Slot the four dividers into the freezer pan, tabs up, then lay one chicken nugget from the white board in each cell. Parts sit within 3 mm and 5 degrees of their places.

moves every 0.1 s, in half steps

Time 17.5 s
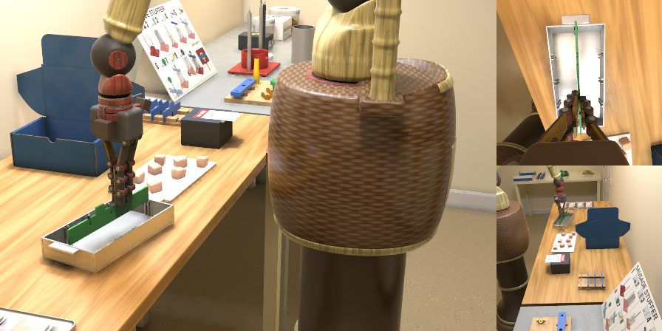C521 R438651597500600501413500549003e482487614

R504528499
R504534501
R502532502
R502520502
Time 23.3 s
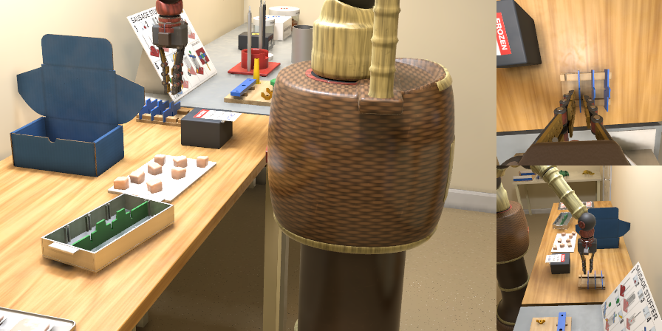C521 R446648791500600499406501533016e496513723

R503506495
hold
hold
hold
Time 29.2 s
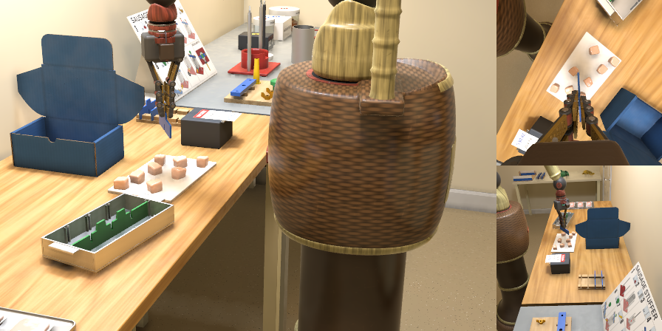C521 R452631679500600502406501467003e499470662

R489494386496480501500
R487494386498480500500
R483494385498478500500
R479494386498478500500
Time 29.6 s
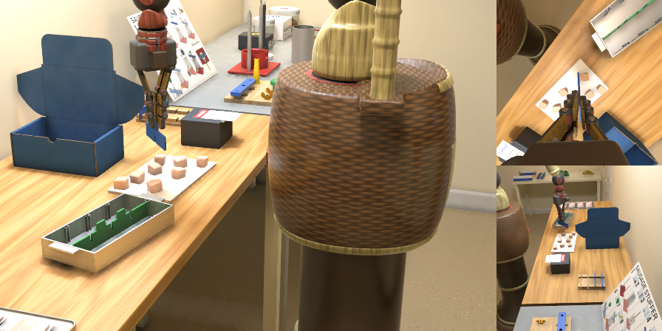C521 R449631655500600502412501453003e498469650

R477494386496478501500
R477494388496478501500
R473494389496480501500
R471494389498480500500
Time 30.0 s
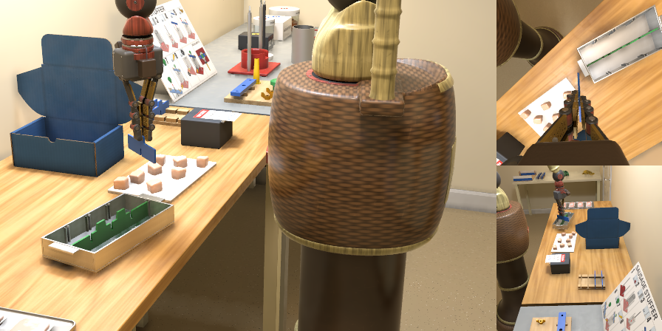C521 R444630632500600501420501440003e496469637

R469494390498478500500
R467494390498478500500
R465492390496478501500
R467494390496480499500
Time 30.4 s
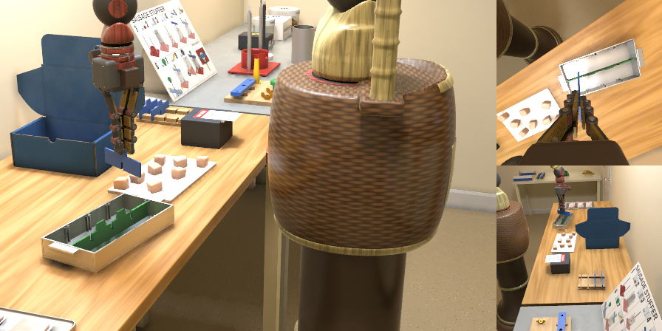C521 R437630609500600501430501429003e493472625

R467494390498480498500
R465494390498478500500
R466504392498478502500
R469520398498478500500
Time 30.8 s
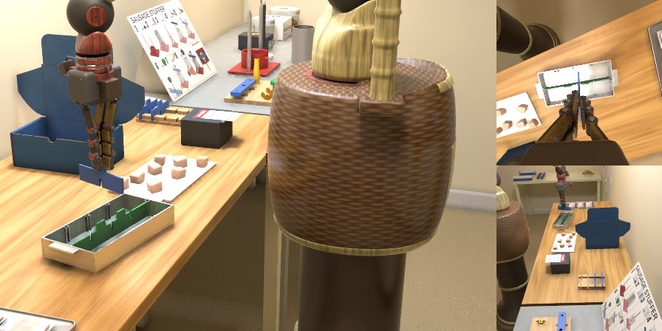C521 R430631587500600502442501419003e490476613

R474544417498480500500
R484566446496482501500
R491568473496486501500
R499548492
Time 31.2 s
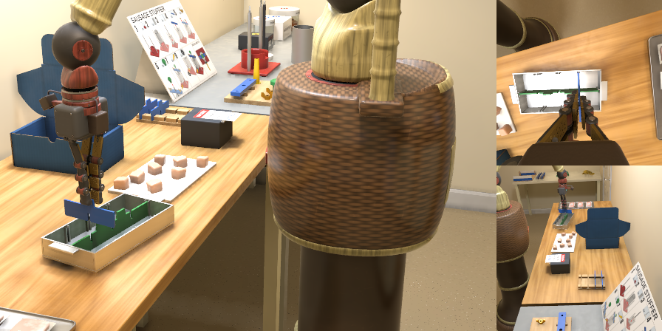C521 R426643576501600501452501412003e483487604

R500522502
R503508506
hold
hold
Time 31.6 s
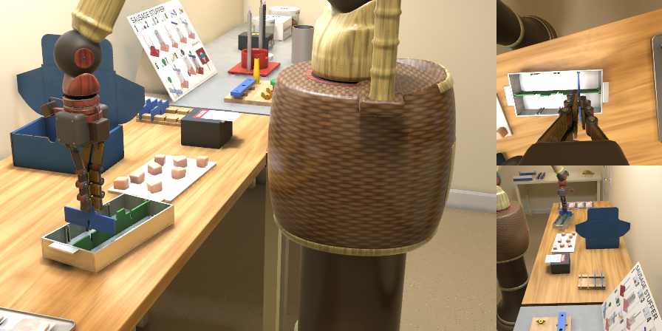C521 R427646577500600500452500412003e481490604

hold
hold
hold
R503496504
hold
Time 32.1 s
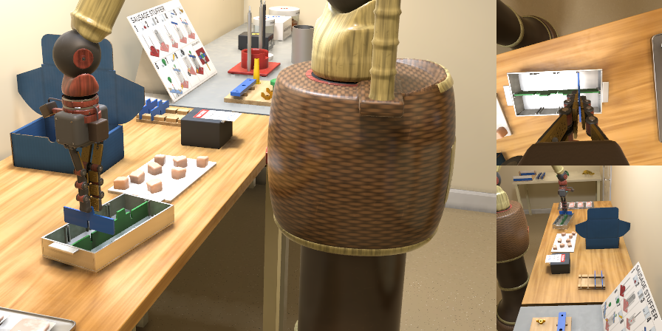C521 R427646577501600500452501412003e481490604

hold
hold
R503500504
R505502503
R505502503
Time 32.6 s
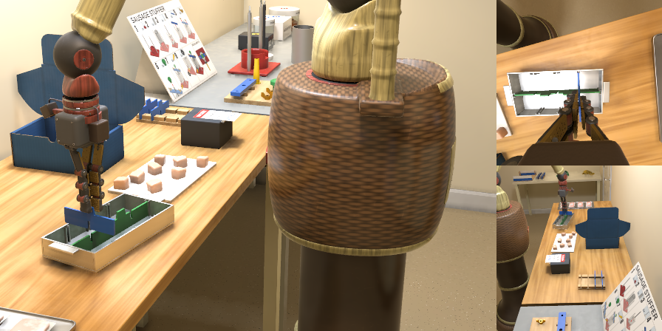C521 R427646577501600500452501412003e481490604

hold
R502498502
hold
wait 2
R502506502
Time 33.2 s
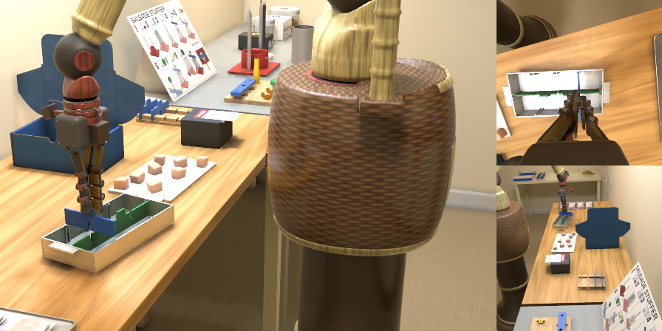C521 R427647577500600500452500412003e481491604

R502516502
R504526501
R502530502
R502534502
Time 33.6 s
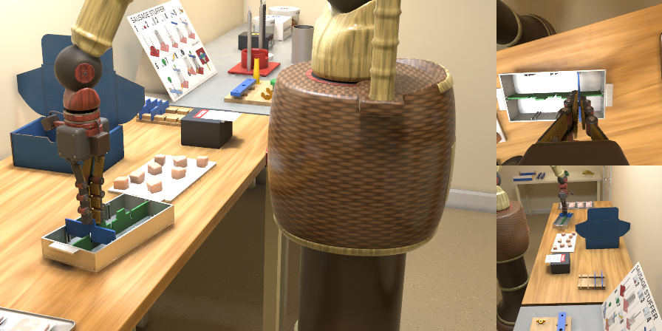C521 R427653577501600500452501412003e479494603

R502534502
R502520502
hold
hold
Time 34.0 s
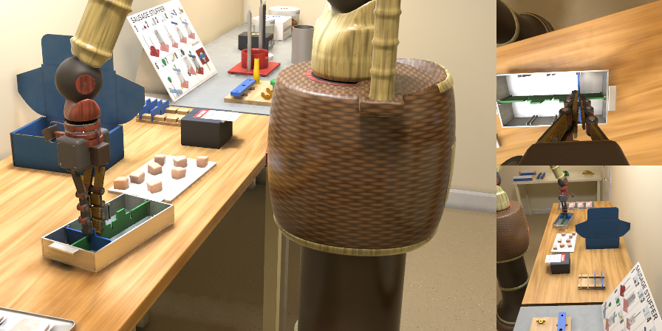C521 R427657577501600500452500412003e477498602

R505500503500500502510
R502500502500500502503
R502498502
R502486502
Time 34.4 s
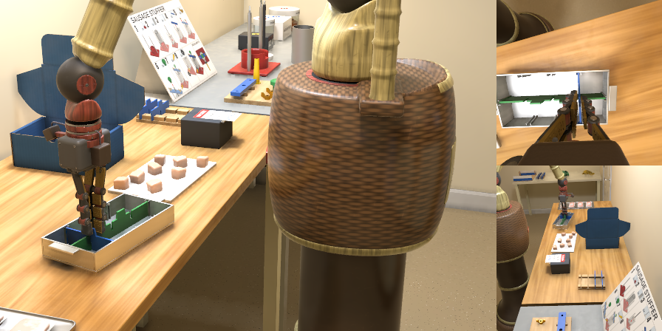C521 R427657577500600500452500413011e477498602

R505468505500502500500
R510444523500508500500
R521430547500514500500
R530438576500518500500
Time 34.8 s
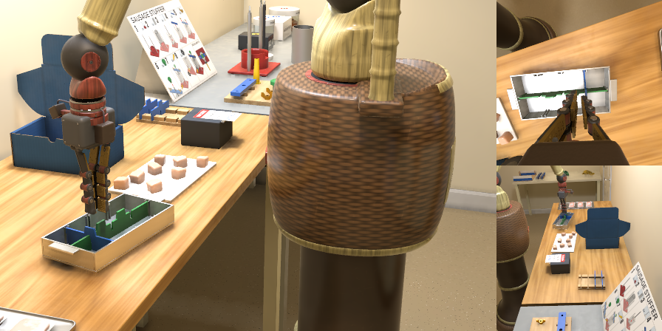C521 R429646583500600500446500416008e481490606

R540462596500520500500
R544484606500520500500
R542492606502520500500
R544496608502520498500
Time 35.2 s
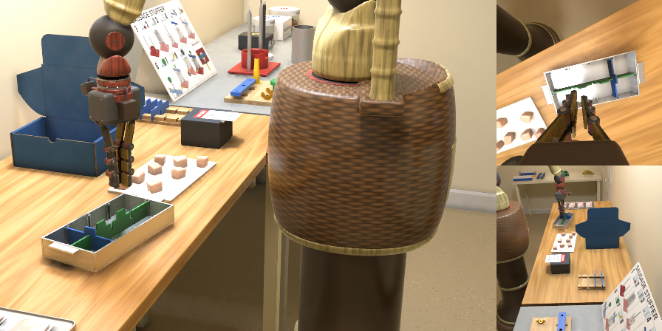C521 R438643604500600500434500425008e486482618

R544494608502520498500
R544494608502520500500
R542494608502518502500
R543494610502518500500
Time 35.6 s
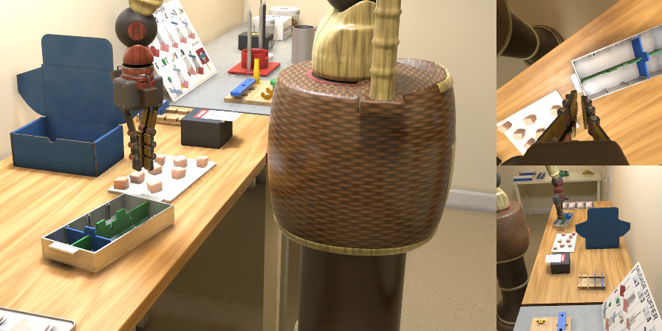C521 R447643626500600500425500434008e489477630

R541494610502520500500
R535494612502520500500
R533496612502520500500
R531496612502520500500
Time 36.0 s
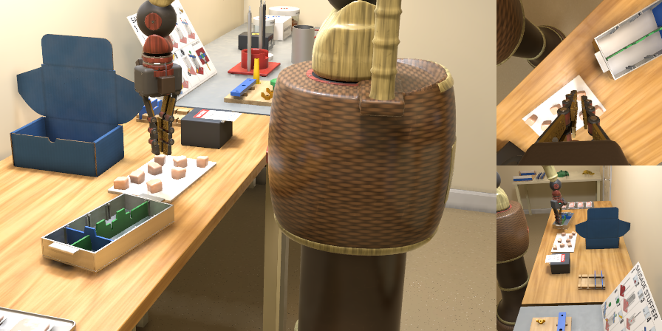C521 R454642648500600499416500446008e492475644

R525494613502520500500
R522492616502520500500
R518494617502520500500
R514494617502520500500
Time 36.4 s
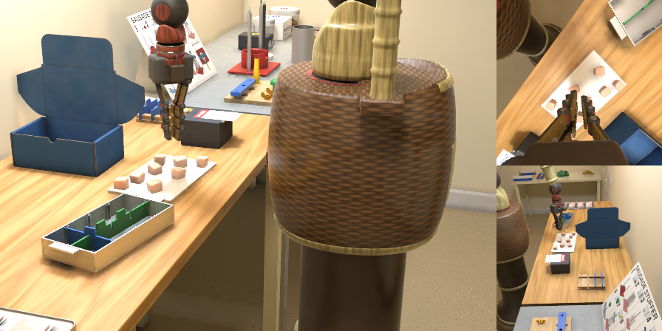C521 R458641672500600499409499458008e495474658

R512494618502520500500
R507494617504518499500
R503494617504518499500
R497494616502520500500
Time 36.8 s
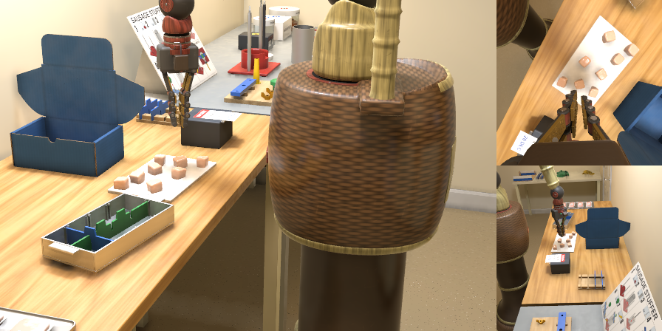C521 R459640695500600499404499471008e498475672

R493494617502520500500
R491494616502520500500
R487494616504520499500
R483494615504520499500
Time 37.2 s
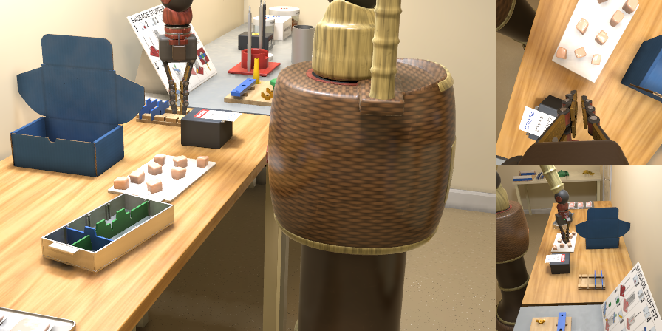C521 R458640719500600499401500485008e499479685

R480494612502520500500
R476492612502520500500
R474492611502520500500
R471492609502520500500
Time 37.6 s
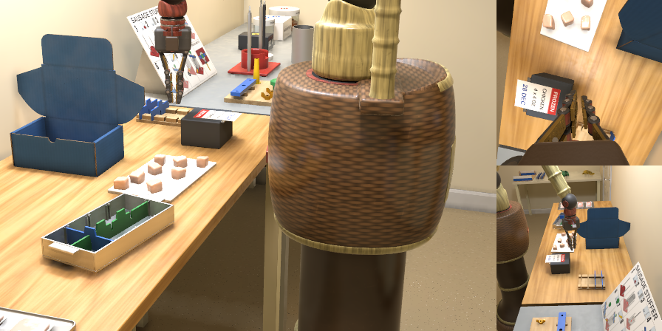C521 R452639742500600499400500500008e498485696

R469492607502520500500
R469494607502518502500
R469494607502520502500
R469492607502520502500
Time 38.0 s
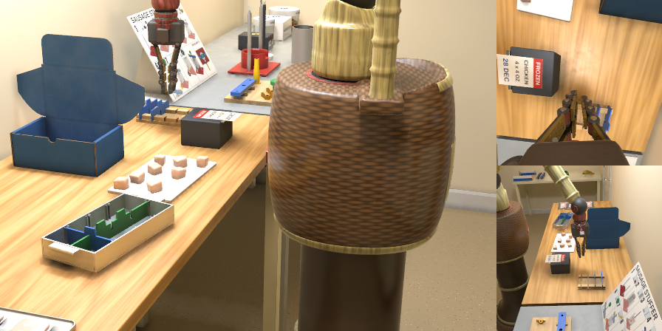C521 R446639765500600499401500514008e496494707

R469492607502520500500
R469498605502520500500
R470508601504520501500
R476530582504518501500
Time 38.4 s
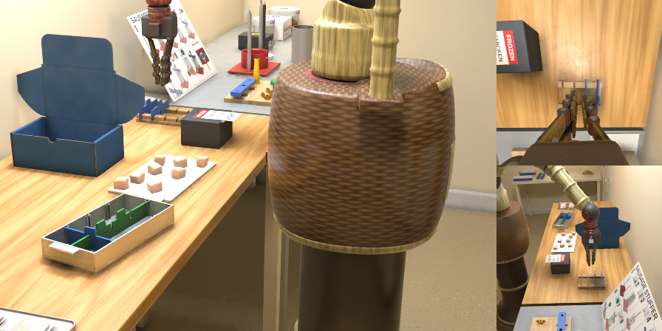C521 R439640787501600500404501528008e493508718

R484546558502514502500
R493544530502508502500
R498528509502504502500
R501512496
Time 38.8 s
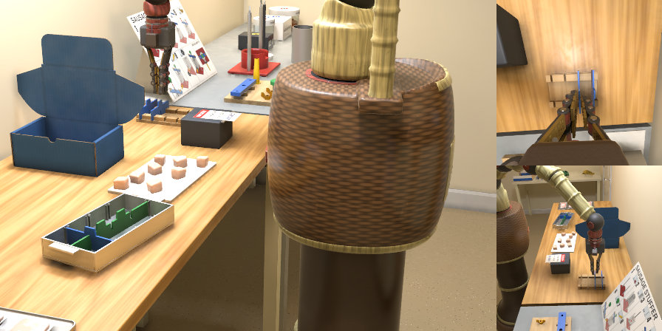C521 R437649793501600500406501533008e491520723

R503504493
hold
hold
hold
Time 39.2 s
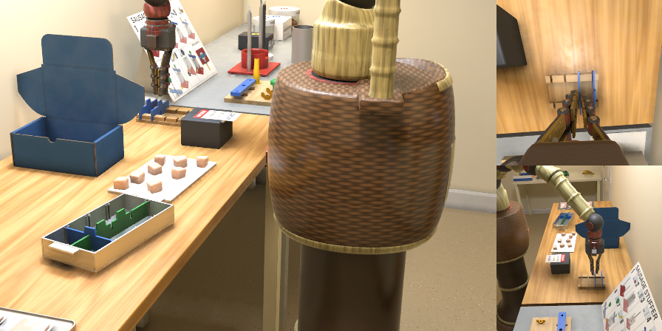C521 R438649793500600500406500533008e491521723

hold
hold
R503494493
hold
hold
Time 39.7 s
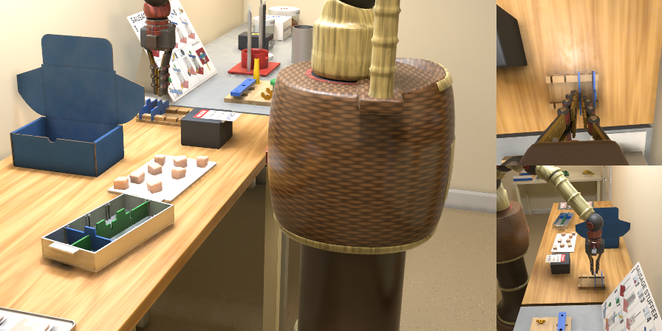C521 R438649793500600500406500533008e491520723

hold
R502510498500500500508
R502524498
R503532495
